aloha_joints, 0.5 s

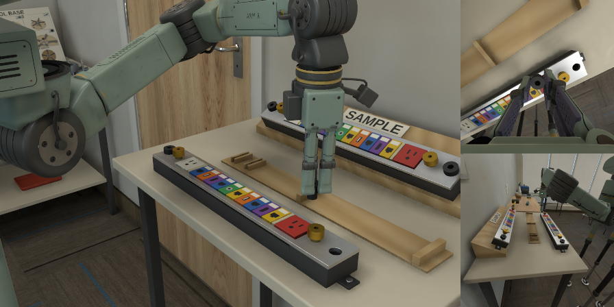R joints -17 108 74 111 -113 -98 113, 541 -290 110, 0 0 -100, -52 -85 0, 22. Torso joints 612. Base. Camera 51 -738 438, 55 73 -40, 80 -60 -2
[-0.294, 1.892, 1.288, 1.937, -1.972, -1.705, 1.974, 0.18, 0.612, 0.000, 0.000, 0.000]

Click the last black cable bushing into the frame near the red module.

[-0.036, 1.818, 1.330, 1.852, -1.874, -1.724, 2.476, 0.10, 0.613, 0.000, 0.000, 0.000]
